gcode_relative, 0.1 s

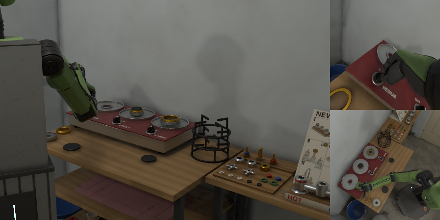R 574 -419 926, 0 0 -100, 62 -78 0, 6, tips 15 37 124, 23 57 125, 6 59 124, -10 40 65. Base. Camera -1465 71 1559, 87 -39 -30, -41 -91 2

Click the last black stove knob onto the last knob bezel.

G91 G1 X-0.1 Y-0.5 Z-3.1
